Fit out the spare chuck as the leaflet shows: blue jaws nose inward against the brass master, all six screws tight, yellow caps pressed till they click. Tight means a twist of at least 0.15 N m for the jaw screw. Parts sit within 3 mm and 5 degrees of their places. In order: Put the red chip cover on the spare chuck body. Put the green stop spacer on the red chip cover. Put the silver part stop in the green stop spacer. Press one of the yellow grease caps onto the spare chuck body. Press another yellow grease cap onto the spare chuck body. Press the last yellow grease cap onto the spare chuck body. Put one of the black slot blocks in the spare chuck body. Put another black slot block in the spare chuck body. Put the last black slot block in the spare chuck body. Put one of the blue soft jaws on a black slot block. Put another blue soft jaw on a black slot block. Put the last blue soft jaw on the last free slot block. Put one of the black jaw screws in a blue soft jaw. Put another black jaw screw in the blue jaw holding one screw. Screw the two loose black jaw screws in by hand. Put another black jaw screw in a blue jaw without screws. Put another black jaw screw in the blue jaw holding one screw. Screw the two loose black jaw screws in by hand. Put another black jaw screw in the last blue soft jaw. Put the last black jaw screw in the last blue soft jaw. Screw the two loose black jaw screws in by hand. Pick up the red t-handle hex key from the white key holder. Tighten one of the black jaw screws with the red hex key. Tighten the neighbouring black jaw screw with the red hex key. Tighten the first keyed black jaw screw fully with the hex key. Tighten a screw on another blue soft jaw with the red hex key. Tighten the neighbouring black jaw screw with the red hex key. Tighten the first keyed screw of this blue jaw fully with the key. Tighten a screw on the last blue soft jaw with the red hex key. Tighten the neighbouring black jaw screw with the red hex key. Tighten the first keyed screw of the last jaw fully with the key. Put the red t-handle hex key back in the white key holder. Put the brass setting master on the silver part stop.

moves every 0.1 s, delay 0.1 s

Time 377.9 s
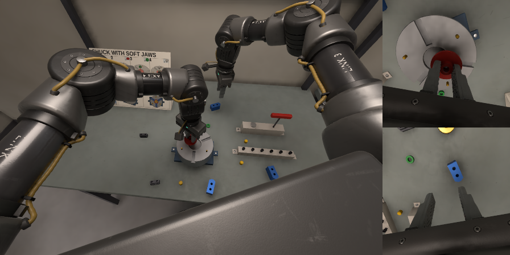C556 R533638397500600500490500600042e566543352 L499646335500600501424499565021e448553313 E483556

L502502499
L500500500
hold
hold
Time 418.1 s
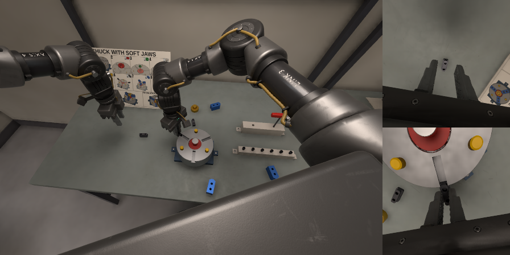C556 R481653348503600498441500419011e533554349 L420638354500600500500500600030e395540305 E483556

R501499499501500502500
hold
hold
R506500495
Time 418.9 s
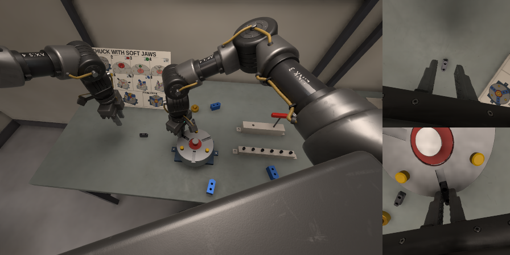C556 R487653344500600500441500419011e540553350 L420638354500600500500500600030e395540305 E483556

R509499492
R505499496
hold
hold
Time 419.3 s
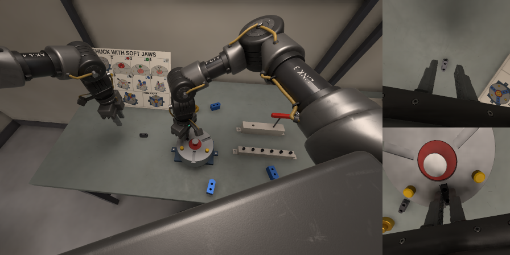C556 R490653342500600500441500419011e542553351 L420638354500600500500500600030e395540305 E483556

R500500499500500500514
hold
hold
hold
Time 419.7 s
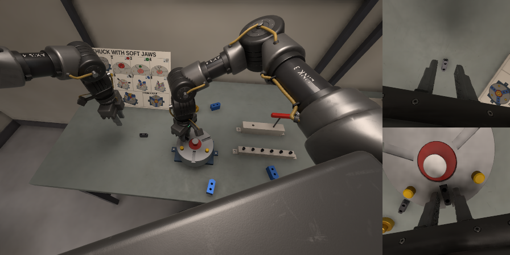C556 R490653342500600500441500419025e542553351 L420638354500600500500500600030e395540306 E483556

R500498501500499500506
R501491504500493500500
R501485509500484500500
R502487516500471500500
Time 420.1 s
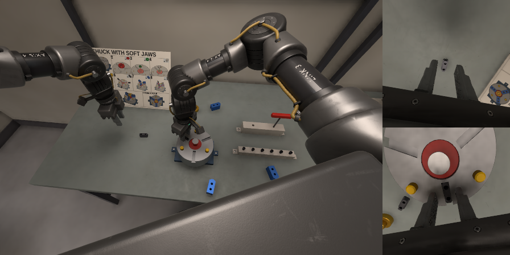C556 R491650344500600500451500413031e543550351 L420638354500600500500500600030e395540305 E483556

R502494523500460500500
R503499527500454500500e498488499
R504501527500453500500e497487499
R504501526500452500500e497489499
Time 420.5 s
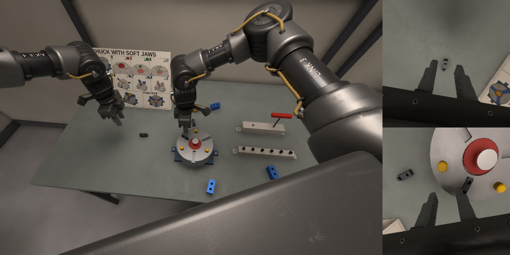C556 R492648354500600500513500401031e543545351 L420638354500600500500500600030e395540305 E483556

R505502525500452500500e497491499
R507506525501452500500e500499500
R509509524501451500500e503507501
R510512522500452500500e505511502
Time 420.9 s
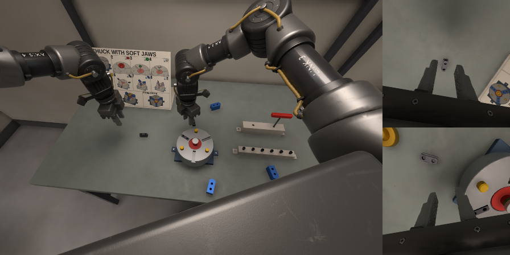C556 R495650365500600500574500433031e542544351 L420638354500600500500500600030e395540306 E483556

R511513522500452500500e506515502
R511514520500453500500e505516502
R510515518500456500500e503516501
R507516513501467500500e501515500
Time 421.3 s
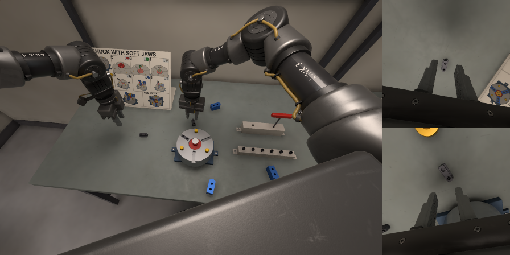C556 R499656373500600499600500495031e544550351 L420637354500600500500500600030e395539305 E483556

R505516508501479500500e501516500
R502510504500490501500
R501504500500497500500
hold
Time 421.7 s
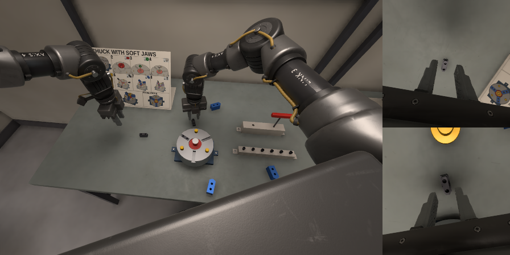C556 R500661376500600500599500514031e544555351 L420638354500600500500500600030e395540305 E483556

hold
hold
hold
R500509501500500501500 L510513501
R499517502 L521527503
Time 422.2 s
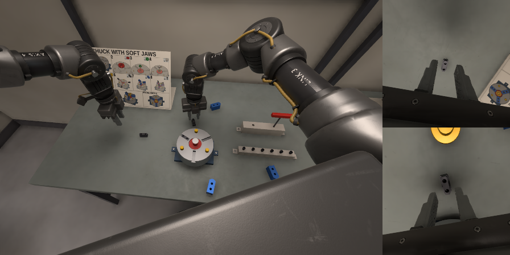C556 R500661376500600500599500514031e544556351 L420638354500600500500500600030e396541306 E483556

R500520502 L531539504
R500517502500500500468 L535544506
R500510501 L528540503
L517531501
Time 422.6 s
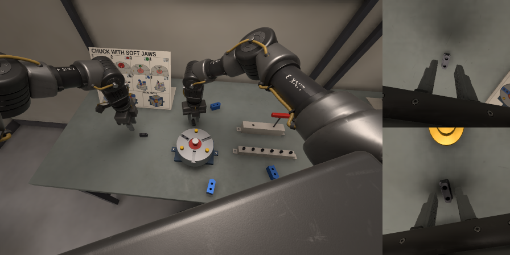C556 R500669376500600500599500514030e542561350 L433655356500600499500501600030e408555310 E483556

L507516501
L502506500
L500500500
hold
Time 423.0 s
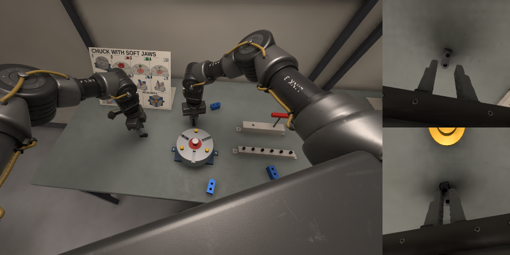C556 R500669376500600500599500515012e542561350 L436661357500600500500500600030e411559311 E483556

R501500500
R501498499500498500500
R505490496501492500500
R511481493502484501500e523485505
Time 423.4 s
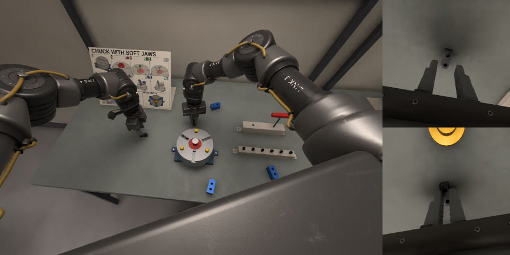C556 R500668376500600500599500517012e543559351 L436661356500600500500500600030e411559311 E483556

R520479487504470502500e538480505
R527482480505458503500e548484504
R531484476505452504500e556491501
R530484476504451504500e555491497
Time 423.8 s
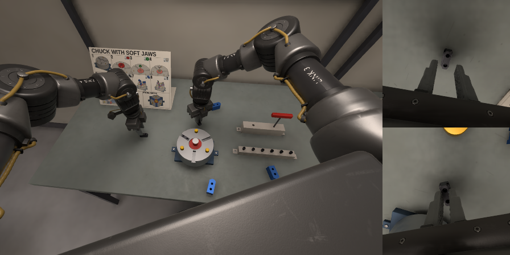C556 R510660370495600506579500562012e563553352 L436661356500600500500500600030e411559311 E483556

R529484476504451505500e555491493 Le500500500
R528484474503450506500e556492490
R526484471501450507500
R522485469500452506500
